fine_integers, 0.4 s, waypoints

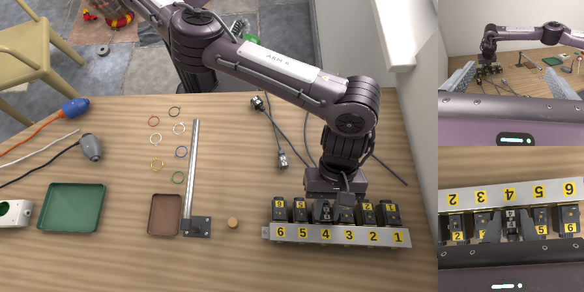R 726 -346 72, 30 -40 -87, -81 -59 0, 27. L 491 115 363, 17 -98 -7, -99 -17 1, 110. Camera 659 -513 693, -35 22 -91, 76 63 -14
72632,-34595,7206,25209,-12774,6780,2716,49084,11538,36326,13936,-11640,12868,11000

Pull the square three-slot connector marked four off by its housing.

72732,-34638,8008,25212,-12764,6755,2,49228,11486,36278,13937,-11648,12872,11000
